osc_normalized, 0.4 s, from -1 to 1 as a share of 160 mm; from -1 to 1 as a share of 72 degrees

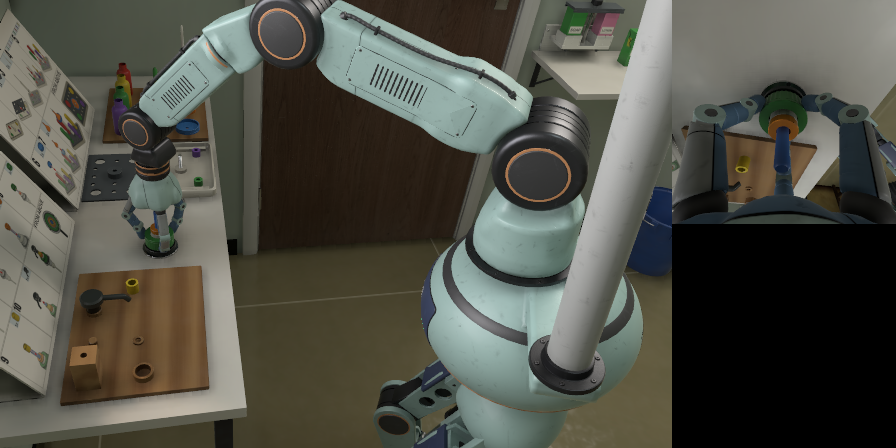R 597 -89 32, 1 -1 -100, -99 -12 -1, 47, tips 0 -32 146, 27 15 146, -28 16 146. Base. Camera 142 754 835, 10 -77 -63, -97 -21 10

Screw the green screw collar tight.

[0.000, 0.000, 0.000, 0.000, -0.002, 0.084, 0.21, 0.000, -0.113, 0.031, 0.134, 0.063, 0.044, -0.118, 0.071, 0.041, 0.000, 0.000, 0.000]
